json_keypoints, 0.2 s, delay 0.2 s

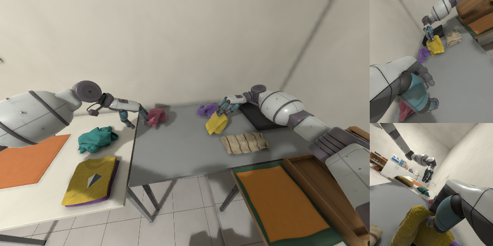R 787 -346 933, 2 58 -81, 2 81 58, 3, tips 22 40 153, 30 63 155, 7 64 156. L 729 146 976, 4 -8 -100, -33 94 -9, 36, tips 21 -30 153, 30 -86 155, 6 -86 155. Base. Head -10 42. Camera 212 -15 1415, 73 -13 -67, -17 -98 0
{"right": {"points": [784.4, -415.3, 1030.7, 786.4, -354.8, 926.5, 787.0, -336.3, 939.7], "thumb": [22.4, 40.2, 153.2], "index": [29.7, 63.0, 155.0], "middle": [7.0, 63.5, 155.5]}, "left": {"points": [725.1, 156.5, 1095.6, 720.0, 172.5, 973.6, 738.5, 120.4, 978.6], "thumb": [21.2, -30.0, 153.1], "index": [30.1, -86.0, 154.7], "middle": [6.0, -85.9, 154.5]}, "base": [0.0, 0.0, 0.000], "head": [-0.175, 0.734]}

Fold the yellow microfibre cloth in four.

{"right": {"points": [783.2, -441.1, 1011.1, 786.6, -377.5, 908.9, 787.3, -361.4, 920.9], "thumb": [25.5, 77.6, 138.2], "index": [28.3, 38.1, 142.5], "middle": [6.6, 50.4, 147.7]}, "left": {"points": [725.3, 156.6, 1095.2, 720.3, 172.5, 973.2, 738.7, 120.4, 978.2], "thumb": [21.1, -30.2, 153.1], "index": [30.0, -86.2, 154.9], "middle": [6.0, -86.4, 154.7]}, "base": [-0.1, 0.0, 0.000], "head": [-0.176, 0.735]}
